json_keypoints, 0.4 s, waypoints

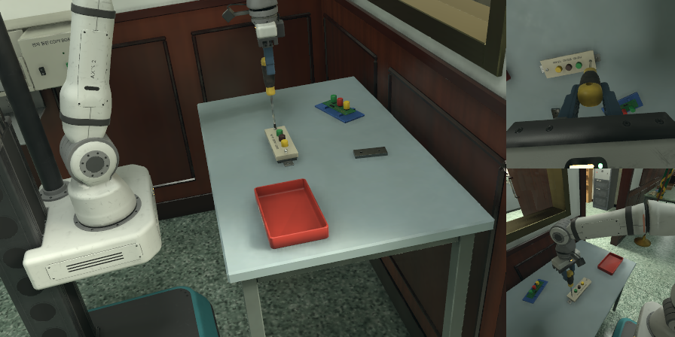R 535 122 963, 1 0 -100, 19 98 1, 31. Base. Camera 240 -1089 1414, 15 84 -51, 96 -24 -12
{"arm": {"points": [534.2, 121.1, 1083.2, 530.5, 96.6, 963.1, 540.1, 146.6, 963.4]}, "base": [0.0, 0.0, 0.000]}

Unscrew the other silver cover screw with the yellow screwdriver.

{"arm": {"points": [532.8, 126.9, 1081.1, 548.1, 111.9, 961.2, 519.5, 142.3, 961.0]}}
